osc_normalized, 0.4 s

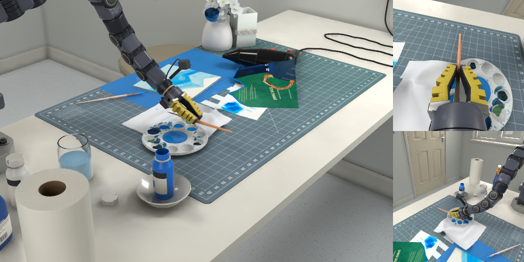R 441 -296 56, 11 -83 -54, -99 -13 0, 2. Camera -512 -1106 715, 67 56 -49, 65 -76 1

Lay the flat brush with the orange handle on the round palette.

[-0.041, 0.017, -0.078, 0.000, 0.000, 0.000, 1.00]
